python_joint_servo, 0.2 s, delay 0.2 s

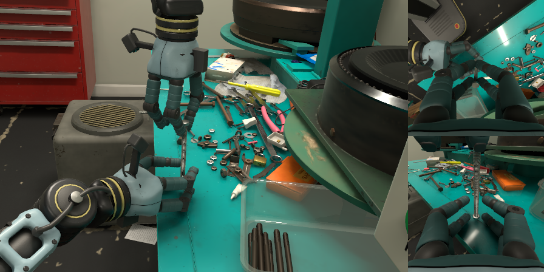R joints -10 -2 -61 94 -61 -23 143, 346 210 33, 73 65 -22, 67 -75 0, 20, tips 19 -18 131, 19 18 131, -19 18 131, -19 -19 131. L joints 59 70 -62 138 -98 96 121, 332 222 132, 0 -1 -100, 56 83 -1, 0, tips 19 5 131, 19 -8 130, -19 -11 131, -19 10 131. Torso joints 684. Camera 293 -324 398, 14 87 -47, 99 -13 6
right.servo_j([-0.171, -0.040, -1.063, 1.648, -1.069, -0.407, 2.499])
right.gripper.move(0.020)
right.move_thumb(0.019, -0.018, 0.131)
right.move_index(0.019, 0.018, 0.131)
right.move_middle(-0.019, 0.018, 0.131)
right.move_ring(-0.019, -0.019, 0.131)
left.servo_j([1.026, 1.215, -1.083, 2.405, -1.711, 1.682, 2.109])
left.gripper.move(0.000)
left.move_thumb(0.019, 0.005, 0.131)
left.move_index(0.019, -0.008, 0.130)
left.move_middle(-0.019, -0.011, 0.131)
left.move_ring(-0.019, 0.010, 0.131)
torso.move(0.684)

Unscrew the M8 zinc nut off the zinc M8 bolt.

right.servo_j([-0.079, 0.032, -1.106, 1.676, -0.880, -0.393, 2.418])
right.move_ring(-0.019, -0.018, 0.131)
left.servo_j([1.044, 1.206, -1.089, 2.344, -1.716, 1.684, 0.972])
left.move_thumb(0.019, 0.004, 0.130)
left.move_index(0.019, -0.004, 0.129)
left.move_middle(-0.019, -0.004, 0.129)
left.move_ring(-0.019, 0.005, 0.129)
